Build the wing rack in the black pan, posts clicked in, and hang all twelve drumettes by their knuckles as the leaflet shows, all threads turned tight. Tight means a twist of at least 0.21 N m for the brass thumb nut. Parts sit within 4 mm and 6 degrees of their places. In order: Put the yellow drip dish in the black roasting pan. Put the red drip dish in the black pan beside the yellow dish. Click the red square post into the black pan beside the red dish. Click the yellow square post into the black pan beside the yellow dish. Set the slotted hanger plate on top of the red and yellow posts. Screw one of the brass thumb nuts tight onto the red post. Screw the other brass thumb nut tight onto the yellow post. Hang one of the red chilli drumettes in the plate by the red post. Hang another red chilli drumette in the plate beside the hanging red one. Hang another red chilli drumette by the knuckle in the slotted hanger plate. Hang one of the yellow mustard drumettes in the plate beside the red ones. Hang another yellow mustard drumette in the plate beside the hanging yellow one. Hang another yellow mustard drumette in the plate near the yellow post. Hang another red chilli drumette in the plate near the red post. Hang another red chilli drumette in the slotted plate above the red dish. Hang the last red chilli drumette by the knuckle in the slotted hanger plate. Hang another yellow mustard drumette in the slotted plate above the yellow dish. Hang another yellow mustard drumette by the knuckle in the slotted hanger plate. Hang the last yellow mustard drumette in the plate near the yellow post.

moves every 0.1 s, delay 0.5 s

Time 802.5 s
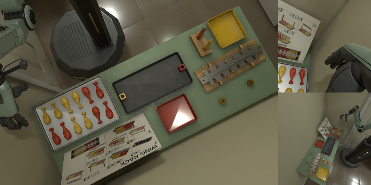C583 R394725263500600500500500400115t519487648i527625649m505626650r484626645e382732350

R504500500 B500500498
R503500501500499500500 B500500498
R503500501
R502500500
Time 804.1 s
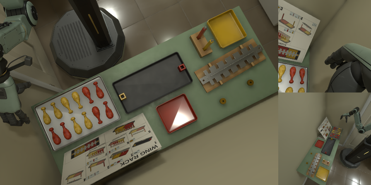C583 R394727267498600496496496400115t519487648i527625649m505626650r484626645e383735357

hold
B497500500
B491500500
B484500500
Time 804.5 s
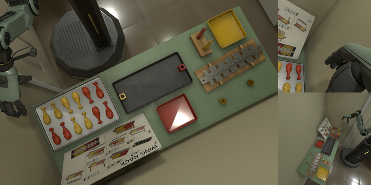C583 R392730273495599490491489401115t519487648i527625649m505626650r484626645e382739367

B478500501
B472500501
B466500501
B461500501
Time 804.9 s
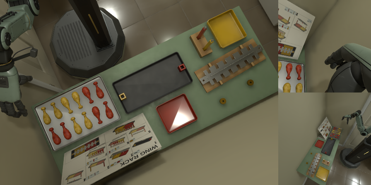C583 R392731273496599490491489401115t519487648i527625649m505626650r484626645e382739367

B456500502
B451500502
B447500502
B444500502
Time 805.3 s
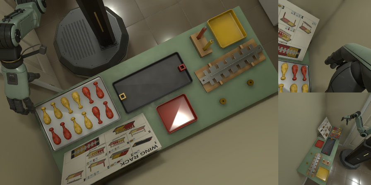C583 R401731276496599490491490401115t519487648i527625649m505626650r484626645e391739370

B441500503
B439500503
R500500500 B438500502
B436500502
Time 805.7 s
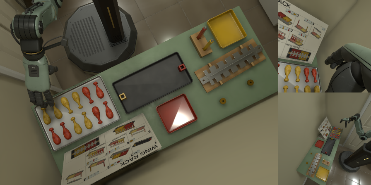C583 R420731283496599490491490401115t519487648i527625649m505626650r484626645e409739377

B436500503
B436500503
B437500502
B439500502
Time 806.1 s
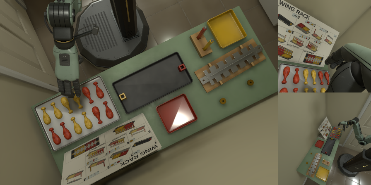C583 R445731292496599490492489401115t519487648i527625649m505626650r484626645e433739386

B442500503
B444500503
B448500502
B452500502
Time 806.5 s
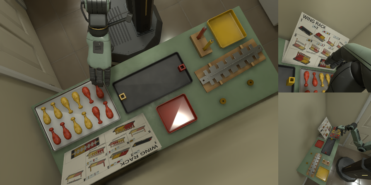C583 R472731303496599490493489401115t519487648i527625649m505626650r484626645e460739396

B457500502
B462500501
B467500501
B473500501
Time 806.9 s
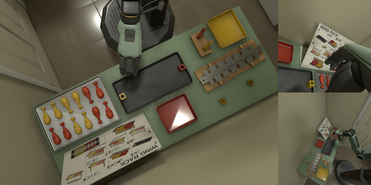C583 R497731312496599490493489401115t519487648i527625649m505626650r484626645e484739406

B479500501
B485500500
B491500500
B497500501
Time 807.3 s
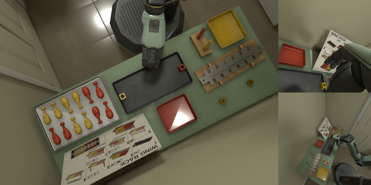C583 R516731320496599490494489401115t519487648i527625649m505626650r484626645e502739413

B500500505
B501500512
B501500521
B500500529
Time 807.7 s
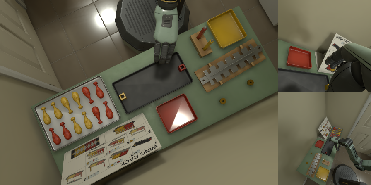C583 R526731323496599490494489401115t519487648i527625649m505626650r484626645e512739417

R502500500 B500500536
B500500542
B500500548
B500500553
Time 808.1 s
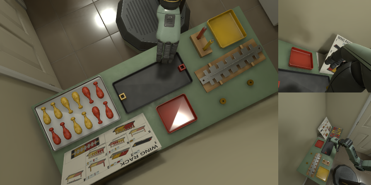C583 R528731323496599490496489401115t519487648i527625649m505626650r484626645e513739417

B500500557
R501499501 B500500561
B500500564
B500500566
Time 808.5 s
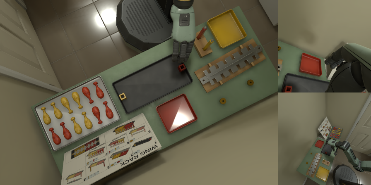C583 R542731325497599489506489401115t519487648i527625649m505626650r484626645e517739416

B500500566
B500500566
B501500565
B501500564
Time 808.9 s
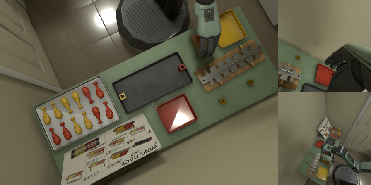C583 R565731330499599489523489403115t519487648i527625649m505626650r484626645e524739415

B500500561
B500500557
B500500553
B500500548
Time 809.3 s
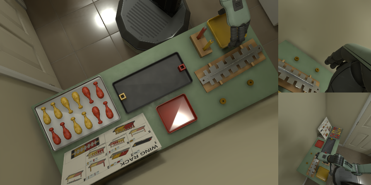C583 R589731341501599489542489410115t519487648i527625649m505626650r484626645e532739416

B500500542
R499500499 B500500535
B500500528
B500500521
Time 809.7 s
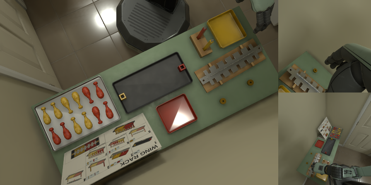C583 R610731355503599489559489420115t519487648i527625649m505626650r484626645e539739418

B500500513
R499500499 B500500505
hold
hold
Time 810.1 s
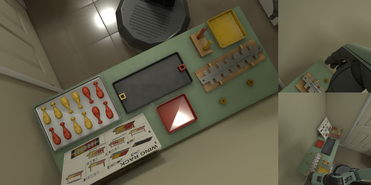C583 R622731367505599490569489428115t519487648i527625649m505626650r484626645e544739421

hold
hold
hold
R500503500e500503500
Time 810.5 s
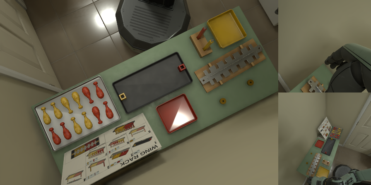C583 R626731371505599490572489431115t519487648i527625649m505626650r484626645e545739422

R500509500e500509500
R500516500e500516500
R500522500e499520501
R500526500e496522502
R500523500e497521501
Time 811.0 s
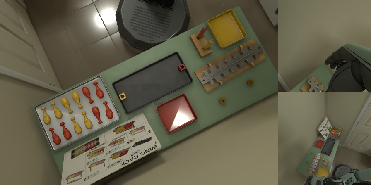C583 R625731371505599490572489431115t519487648i527625649m505626650r484626645e545739422

R500520500e500520500
R500519500e501520500
R500519500e501520500
R500519500e501520500
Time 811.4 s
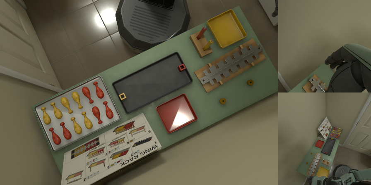C583 R625738371505599490572490431115t519487648i527625649m505626650r484626645e545745422

R500520500e500520500
R499520500e500520500
R499520500e500520500
R500519500e501520500
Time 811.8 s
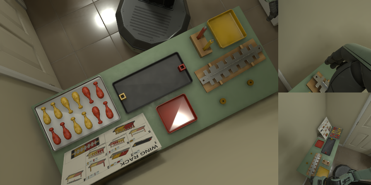C583 R625747371505599490572489431115t519487648i527625649m505626650r484626645e544755422

R500517500e503519499
R500512500e505517497
R500505500
hold
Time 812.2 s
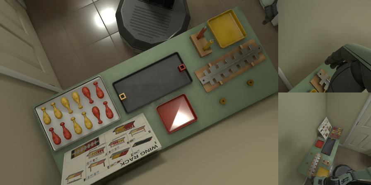C583 R625756371505599490572489431115t519487648i527625649m505626650r484626645e544764422

hold
hold
hold
R493505503498502499500t500501500i500499500m500499500r500499500
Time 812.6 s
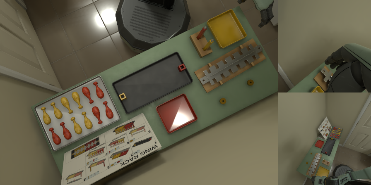C583 R625764371505599490572489431115t519487648i527625649m505626650r484626645e545772422

R484510506496505497500t500504501i500495501m500495500r500495500
R476515509494508495500t500508501i500492501m500492500r500492500
R470519511492510494500t500510501i500491500m500490500r500490500
R468521512492511493500t500511500i500490500m500489500r500490500
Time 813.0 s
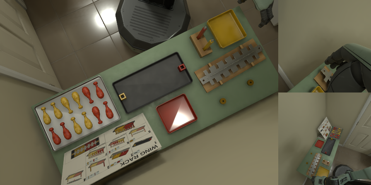C583 R625764371505599490572489431115t519487648i527625649m505626650r484626645e545772421

R468521512492511493500t500510500i500490500m500489500r500489500
R468521511492510493500t500510500i500490500m500489500r500489500
R471519510493509494500t500510500i500490500m500489500r500489500
R475516509494508494500t500511500i500490500m500489500r500490500
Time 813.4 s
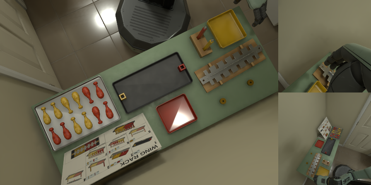C583 R619768373508598484566483427110t520491648i527620650m505621650r484621645e535775428

R482512507496505495500t500510500i500490500m500490500r500490500
R489508504498503497500t500510500i500489500m500490500r500489500
R496504502t500510500i500489500m500489500r500489500
R499502501t500509500i500489500m500489500r500489500
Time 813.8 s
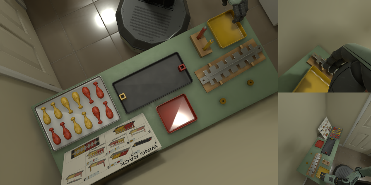C583 R606776378515594470551467420082t520505649i527606650m505607650r484607645e508777439

Rt500509500i500495500m500495500r500495500
Rt500504500i500495500m500495500r500495500
Rt500504500
R500502500t500504500i500494500m500495500r500495500
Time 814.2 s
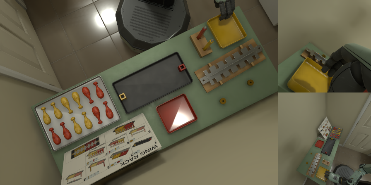C583 R597781380520591463541458419056t520518649i527593650m505593650r484594645e492774442

R501505500t500505500i500494500m500495500r500495500
R501509499500501500500t500505500i500494500m500495500r500495500
R500512499t500505500i500494500m500495500r500495500
R500513500t500505500i500494500m500495500r500495500
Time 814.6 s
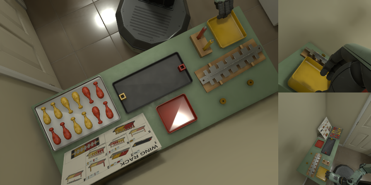C583 R597782381519591463541458419036t520528649i527583650m505584650r484584645e491774442

R500515500t500505500i500494500m500495500r500495500
R500515500t500505500i500494500m500495500r500495500
R500514499500501501500t500505500i500494500m500495500r500495500
R500511499t500506500i500493500m500495500r500495500
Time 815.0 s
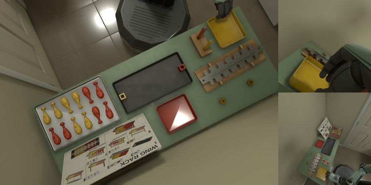C583 R597784380519591463540458419025t520533649i527576650m505577650r484578645e491774442

R500508500500500500500t499506500i500498500m500495500r500495500
R499505500t499506500i500499499m500494500r500499500
Rt500505498i500493498m500499499r500499499
R500501500t502516494i499486495m500496497r500496498
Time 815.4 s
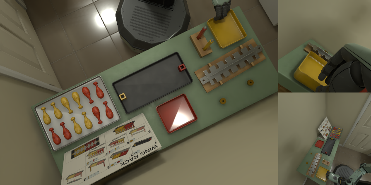C583 R597790380519591462540458419012t520539649i527569650m505571650r484571646e489773442

Rt503525489i499480493m500493496
Rt504529487i499480491m501492496
Rt504529487i498480491m501492496r501496499
hold
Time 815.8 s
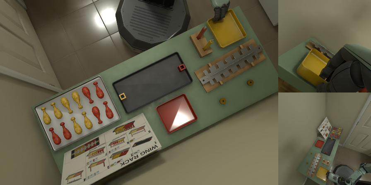C583 R597794380518591462540458418002t519545649i527566651m505565651r484567646e489773442

Rr501495498
Ri489481492
hold
R500496500
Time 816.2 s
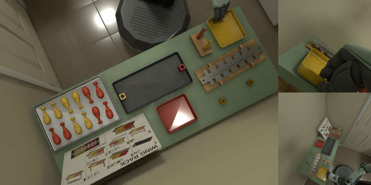C583 R597794380518591463540458418000t520547648i530563651m505564649r483566645e489773442

R500490500t500529487i491479490
R500482500
R500475500
R500474500t504530487i497480491
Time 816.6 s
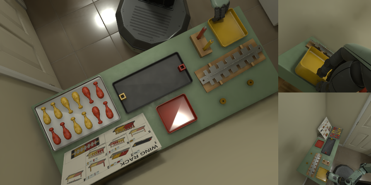C583 R597794380518591463540459418000t523546648i536561650m506564649r484567646e489773442

R500480500
R500488500i499481492
R500494500
hold
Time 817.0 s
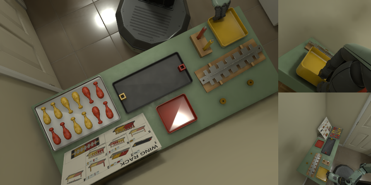C583 R597790380518591463540459418000t520546648i529562651m506564649r484566645e490773442

hold
R503494491498500498500t508530488m500494497
R506488481496500497500
R509481468495499496500
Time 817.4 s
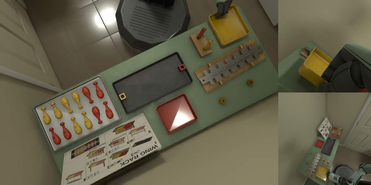C583 R597782380518591463540459418000t517546648i523563650m506563649r484565645e493774442

R510475457495499495500
R508472451495499494500
R505471449494499494500
R498471449494499495500
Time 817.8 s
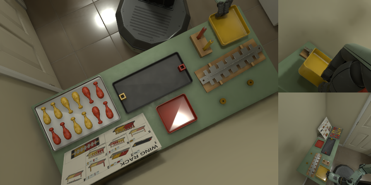C583 R598781379519591462539458418000t517546648i524563651m506563649r484565645e494774442

R493471450495499495500
R486473451496500496500
R478475452496500497500t509530487i502479491r500498499
R471478456
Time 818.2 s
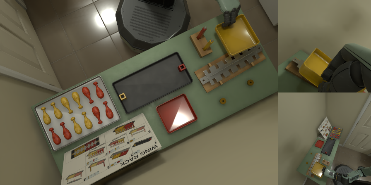C583 R602771361525587458538451421000t517546648i524563651m505564649r484564645e505776443

R465482461
R460487466499500499500
R454493471500500500500
R449498476501500502500
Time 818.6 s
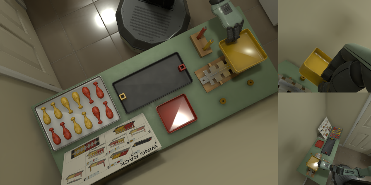C583 R600759339531583454536445425000t517546648i524563651m505563649r484564645e517777436

R446503481502501503500
R444507485502501503500
R442511488503500503500
R440513490503500503500
